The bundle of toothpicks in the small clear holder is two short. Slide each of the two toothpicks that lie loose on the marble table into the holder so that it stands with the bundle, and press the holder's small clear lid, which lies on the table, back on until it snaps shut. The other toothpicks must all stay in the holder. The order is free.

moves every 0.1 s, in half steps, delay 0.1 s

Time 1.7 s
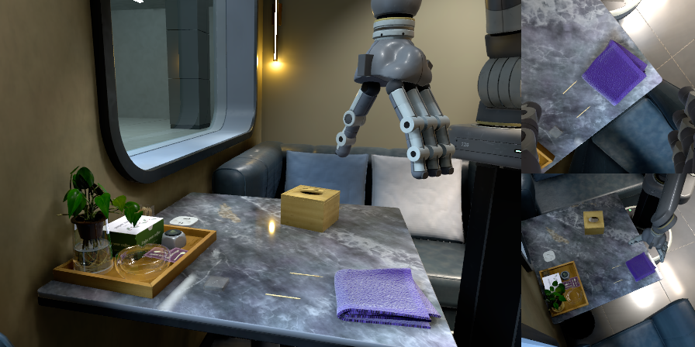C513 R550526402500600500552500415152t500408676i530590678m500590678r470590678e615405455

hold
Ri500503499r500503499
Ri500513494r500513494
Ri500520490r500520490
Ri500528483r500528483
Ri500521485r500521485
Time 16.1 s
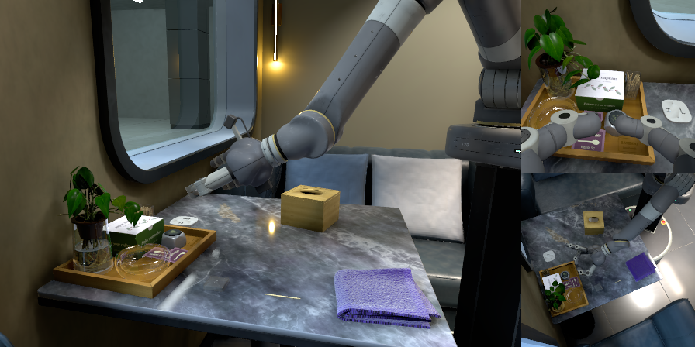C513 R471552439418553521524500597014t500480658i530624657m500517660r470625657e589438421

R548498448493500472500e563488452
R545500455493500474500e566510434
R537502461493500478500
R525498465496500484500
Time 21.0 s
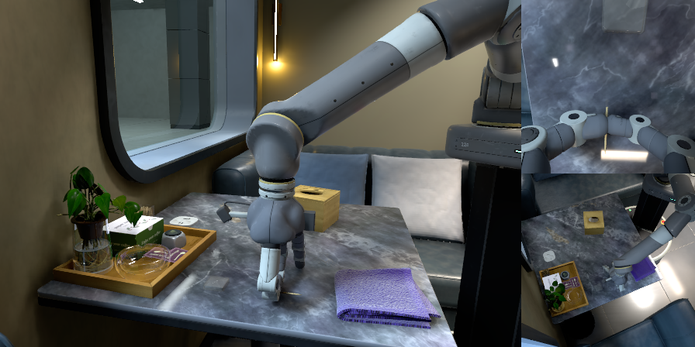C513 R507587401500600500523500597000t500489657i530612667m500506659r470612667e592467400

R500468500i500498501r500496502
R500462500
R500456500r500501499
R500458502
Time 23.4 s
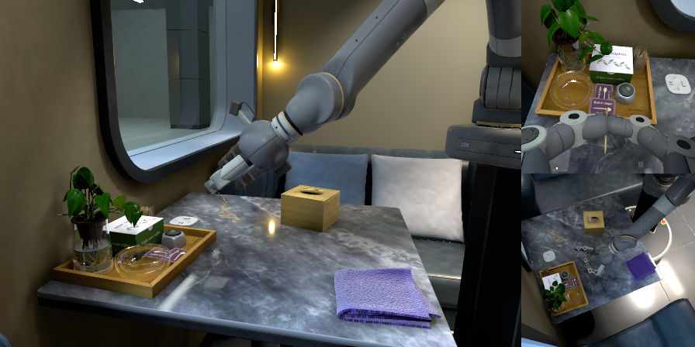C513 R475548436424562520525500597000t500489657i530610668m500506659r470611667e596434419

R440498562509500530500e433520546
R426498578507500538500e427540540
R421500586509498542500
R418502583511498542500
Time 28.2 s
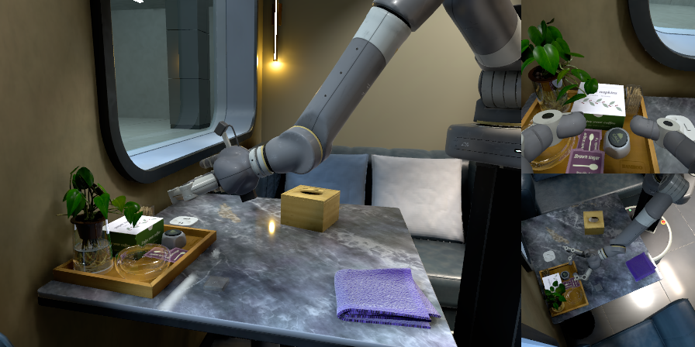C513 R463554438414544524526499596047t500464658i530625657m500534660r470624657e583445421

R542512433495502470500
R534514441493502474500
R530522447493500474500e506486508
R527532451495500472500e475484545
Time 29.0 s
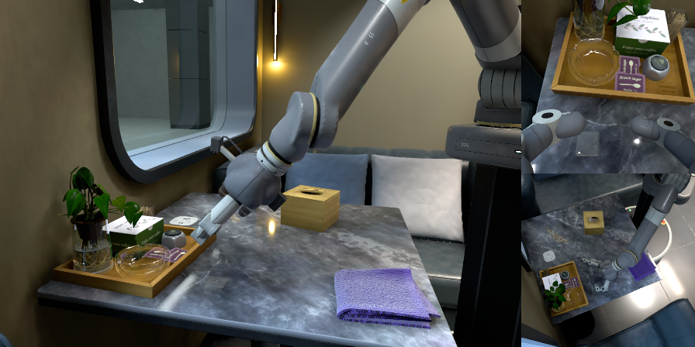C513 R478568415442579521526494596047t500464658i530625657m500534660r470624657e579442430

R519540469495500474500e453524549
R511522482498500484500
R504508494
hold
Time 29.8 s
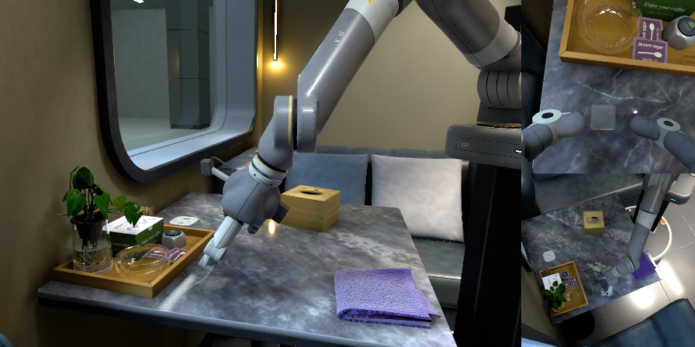C513 R481574410453586519526492596047t500464658i530625657m500534660r470624657e572446436

R500528500
R500544500500498500500
R500552500498496500500
R500544500
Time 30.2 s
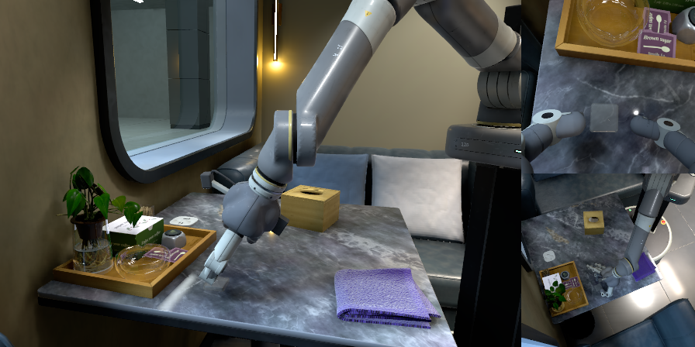C513 R481583410453586518523493597047t500464658i530625657m500534660r470624657e570451434

R500532500500498500500
R500520500
R500512502
R500504500
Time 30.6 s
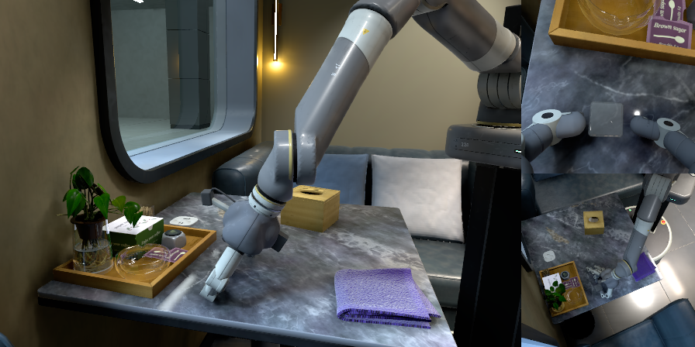C513 R481588410453586518523493597047t500464658i530625657m500534660r470624657e569454433

hold
hold
Rt500503500m500496500
Rt500504500m500495500
hold
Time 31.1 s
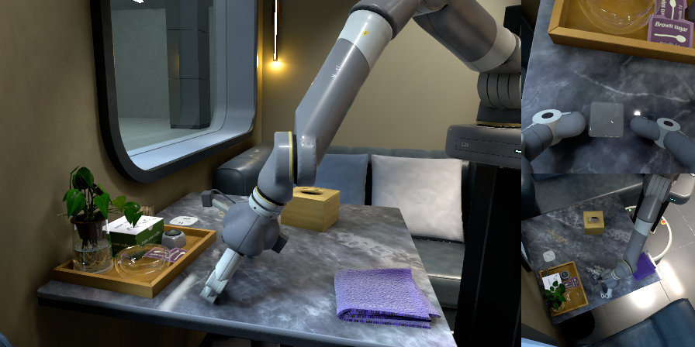C513 R481588410453586518523493597044t500465658i530625657m500533660r470624657e569454433

Rt500506500m500495500
Rt500501500m500499500
Rt500503499i500498501m500497499r500499501
Rt500502500i500500499m500498500r500500499
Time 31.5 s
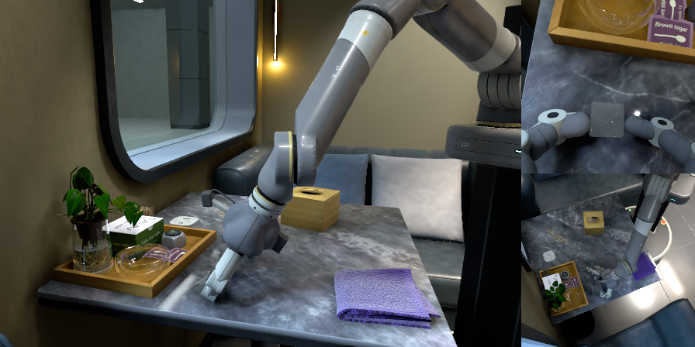C513 R481588410453586518523493597036t500469658i530624657m500528660r470624657e569454433

Rt500501500i500500499r500499500
Rt500502499i500495504m500496499r500497502
Rt500500499i500501500m500499500r500503497
Rt500502499i500499501m500497499r500502498
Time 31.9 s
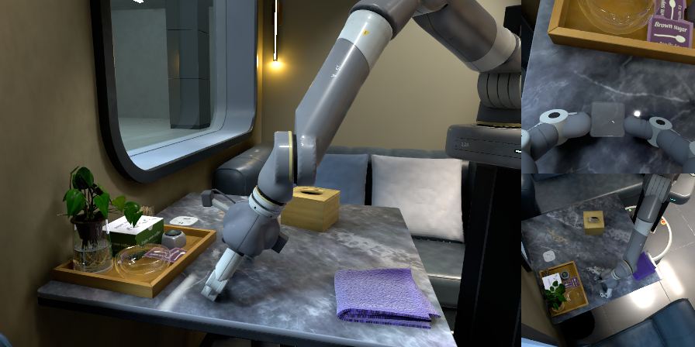C513 R481588410453586518523492597032t500470658i530621659m500526660r470620661e569454433

Ri500493505m500496498r500498501
R500500500t500503499i500492506r500495504
R500494500i500492506r500494505
R498490498i500492505m500496499r500495504
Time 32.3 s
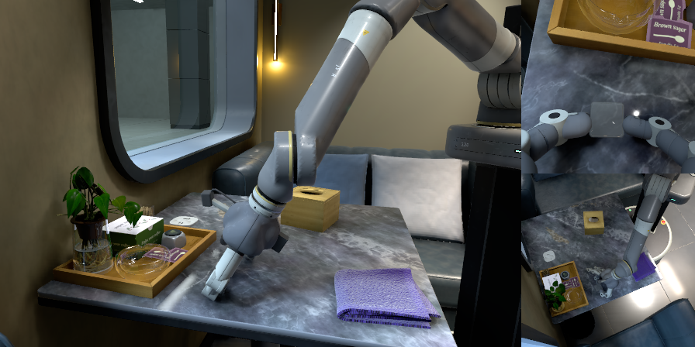C513 R481587410453586518523492597032t500470657i530616664m500526659r470617664e569454433

R498484500i500492505r500496503
R500478500i500493505
R500470500t500502500i500496503m500497499r500500499
R500464500i500499501r500502498
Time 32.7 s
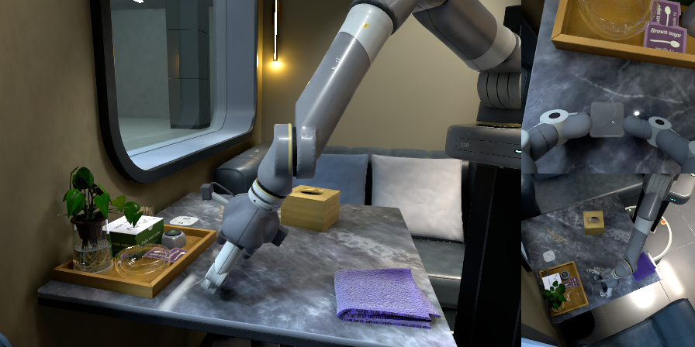C513 R481584410453586518523492597032t500471657i530607670m500526660r470612667e570451435

R500456500i500501499r500501499
R500454502i500503498r500497502
R500470502
R500490500
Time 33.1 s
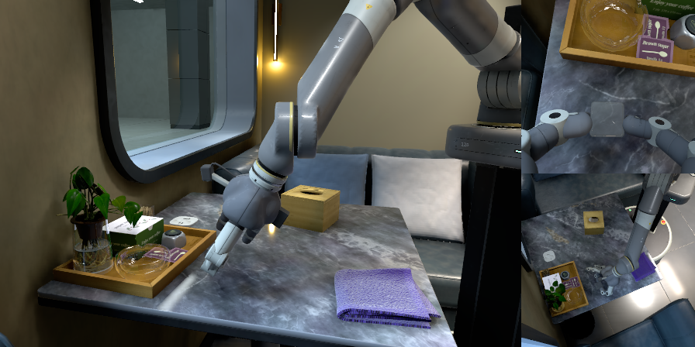C513 R481574410453586517523493597032t500471658i530608669m500526660r470611667e572445438

Rr500499500
hold
R500500502
R496492514
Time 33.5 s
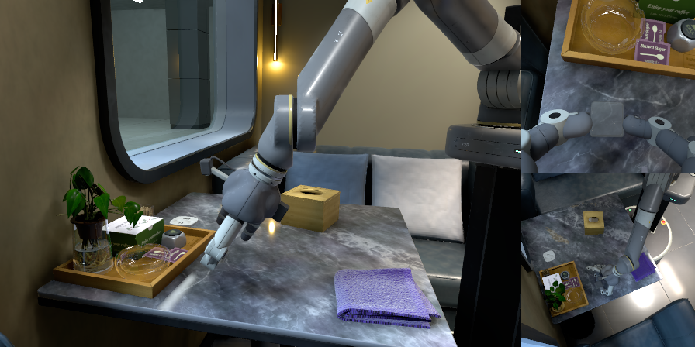C513 R481574410453586518523493597032t500471658i530609668m500526660r470609668e572445438

R491482530500502500500
R482468553
R474456573500504500500
R471450589500504500500
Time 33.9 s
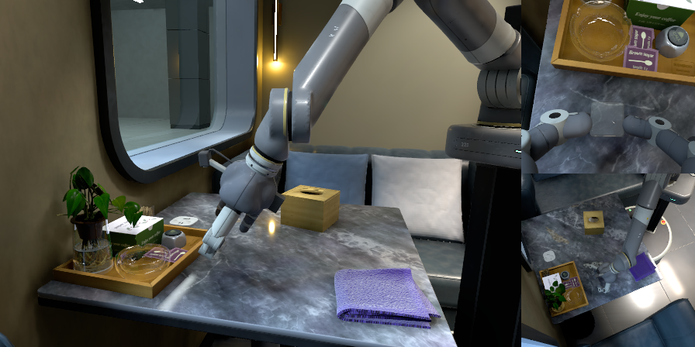C513 R478569418453586518524493597032t500471658i530609668m500526660r470609668e572441445

R469454597500504500500
R465460603500506500500
R461466607500506500500e496486558
R459472609500506500500e494494558
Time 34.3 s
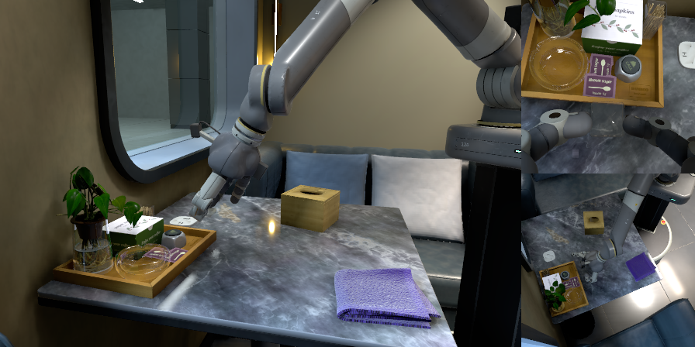C513 R470559440453586520528492596032t500471658i530609668m500526660r470609668e572436458

R455476603500506500500e490502560
R447488584e480520553
R432498562500502500500e467540541
R419512539e457562527
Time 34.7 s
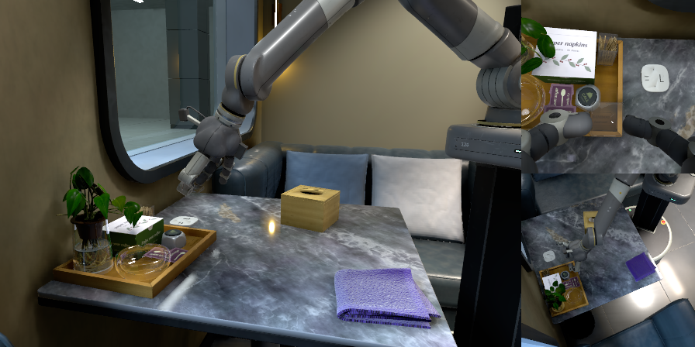C513 R459555460454586521531492595032t500471658i530609668m500526660r470609668e567440470

R411518525
R412524517
R416526515
R432530510m500496498r500500501e464592511
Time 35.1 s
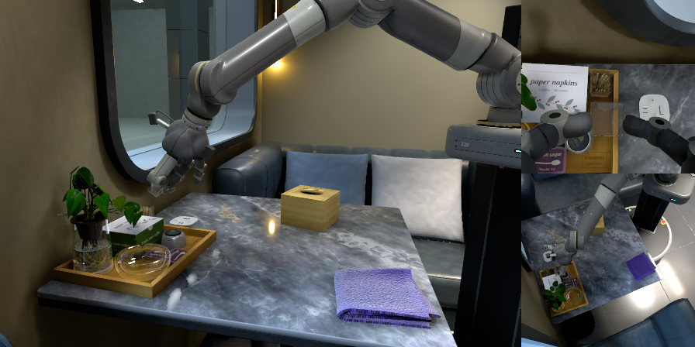C513 R440559466455587522531492595032t500471658i530609668m500526660r470609668e556460473

R452532507t500503499i500498501m500495498r500498502
R472526505i500496503r500495503
R488518500i500494504
R496510498r500496502
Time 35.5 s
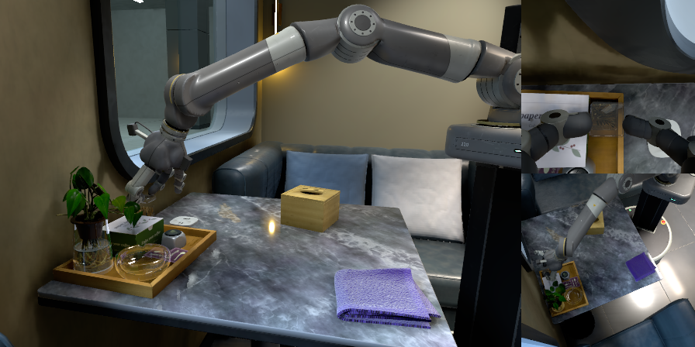C513 R431566468455587522531492595032t500471658i530607670m500526660r470606670e553472474

Rt500502499i500499500m500497499r500499500
Ri500503498r500502499
Ri500505497r500504498
Ri500505497r500505497
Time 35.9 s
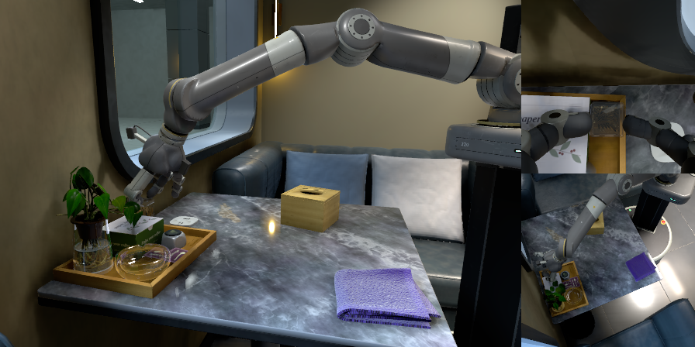C513 R431566468454586522531492595032t500471658i530605671m500526660r470606671e553472474

R502502498
R502506498
R500508498
R500508500
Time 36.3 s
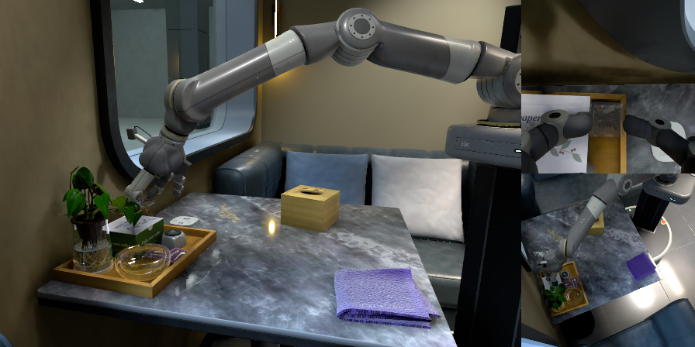C513 R431567467454586522531492595032t500471658i530609668m500526660r470609668e552473474

R500506500
R500506500
R500508500
R500508500
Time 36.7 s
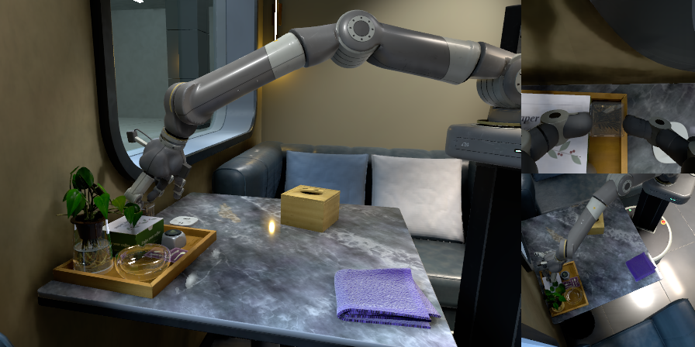C513 R431569467454586522531492595032t500471658i530609668m500526660r470609668e552474474

R500506500
R500506500
hold
hold
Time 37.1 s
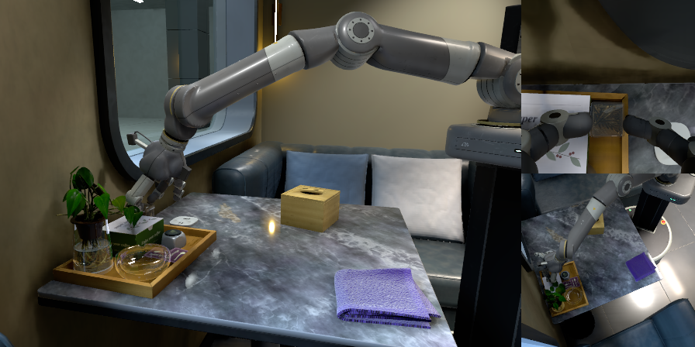C513 R431570467454586522531493595032t500471658i530609668m500526660r470609668e552474474

R500504500
Rt500502500m500495498
Ri500499501r500499501
Ri500497502m500494498r500497502
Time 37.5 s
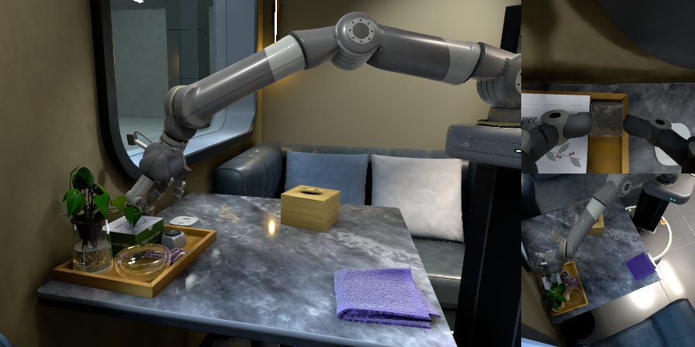C513 R431570467454586522531493595032t500471658i530609668m500526660r470609668e552474474

Ri500495503r500494503
Ri500494503r500494504
R500506500i500494503r500495503
R500512500r500496502
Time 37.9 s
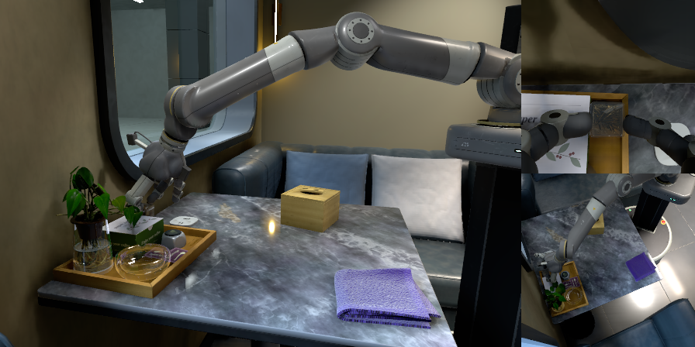C513 R431570467454586522531493595032t500471658i530604672m500526660r470604672e552474474

R498518500
R498524502
R498528502
R498530502
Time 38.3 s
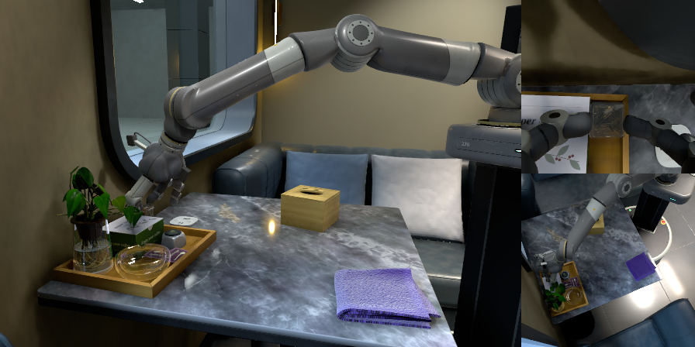C513 R430571468454586522531493595032t500470658i530601673m500526659r470600673e552476473

R498530500
R498528500
R500526500t500504499i500499501m500494500
R500526500
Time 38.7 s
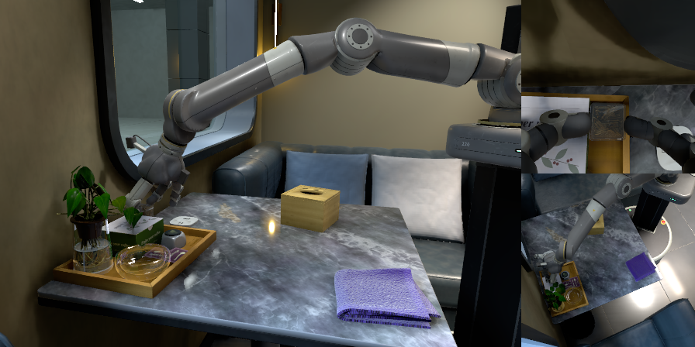C513 R430572468454586522531493595033t500470657i530601673m500527658r470600673e551478473

hold
hold
hold
hold
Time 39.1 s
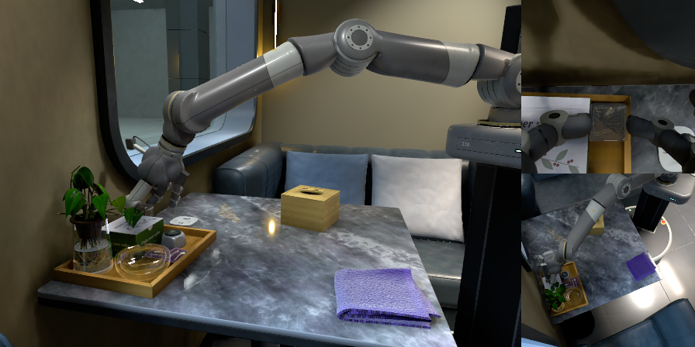C513 R430573468454586521531493595034t500471656i530600674m500529659r470600673e551478473

hold
hold
hold
R504508500
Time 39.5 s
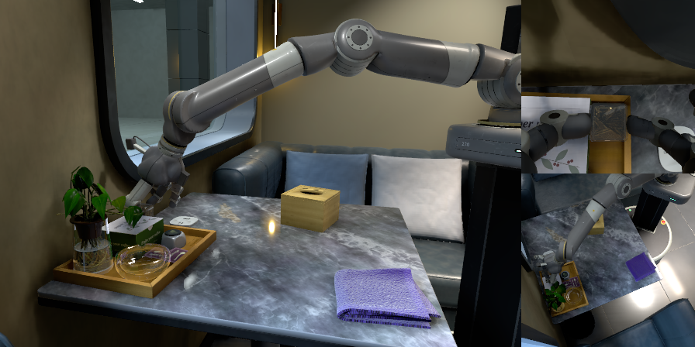C513 R430573468454586521531493595034t500471656i530600674m500529659r470600673e551478473

R506498498t500502501m500494499
R506496498t500501500m500498500
Rt500500499m500500499
R502498500t500498499m500502499
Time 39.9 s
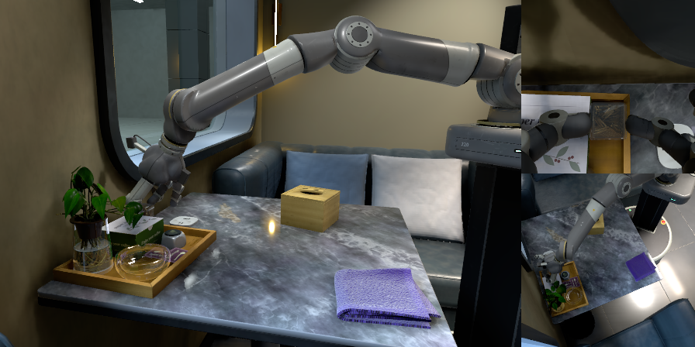C513 R431572467454586522531493595036t500470657i530600674m500529660r470600673e552476474

R502496500t500497499m500503499
R500488500t500497500m500503500
R500482500
R500478502496498500500
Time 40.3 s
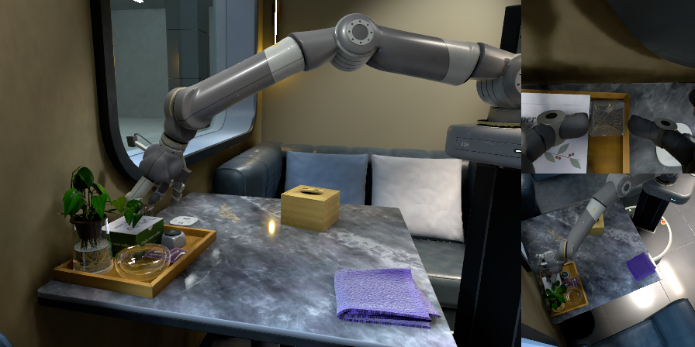C513 R431570467454586522531493595041t500468656i530600674m500532660r470600673e552474474

R498478502490498502500t500500502i500524483r500524484
R496486502490498504500i500517489m500498501r500519488
R498496500492498502500i500516489m500498500r500516489
R498502500i500509493m500498500r500508494
